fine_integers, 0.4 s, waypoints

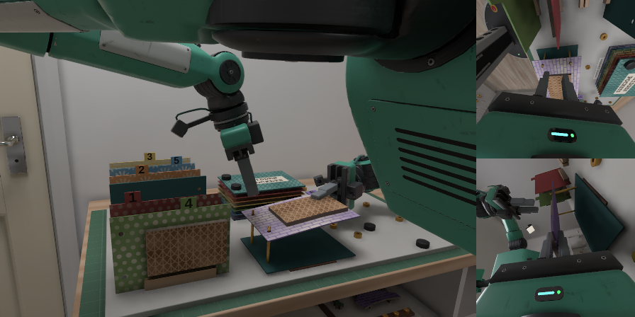R 459 -37 942, -42 91 -7, -1 -8 -100, 11. L 438 125 999, -8 -29 -95, 95 -30 1, 27. Base. Camera -116 355 1211, 91 -33 -26, -34 -94 2
45855,-3719,94215,-16222,-3178,3639,1066,43787,12489,99887,23641,17312,-3624,2661,0,0,0

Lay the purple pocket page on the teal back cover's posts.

45865,-3744,93901,-16225,-3171,3645,793,43738,12409,99959,23644,17315,-3625,2661,3,1,2
